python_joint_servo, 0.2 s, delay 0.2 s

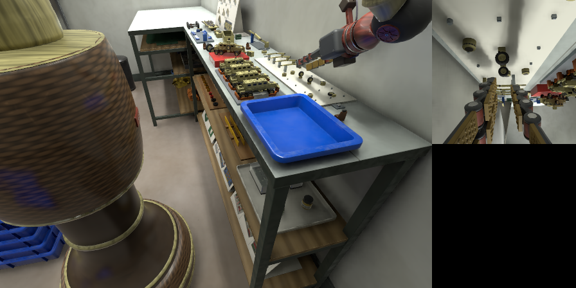R joints 14 45 46 48 59 75 42, 706 67 839, 1 85 -53, -100 1 0, 21. Torso joints 223. Base. Camera 303 -500 1052, 16 77 -62, 97 -23 -4
arm.servo_j([0.246, 0.782, 0.795, 0.833, 1.027, 1.304, 0.731])
arm.gripper.move(0.021)
torso.move(0.223)
base.move(0.000, 0.000, 0.000)

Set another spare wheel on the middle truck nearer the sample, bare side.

arm.servo_j([0.246, 0.820, 0.790, 0.814, 1.030, 1.296, 0.718])
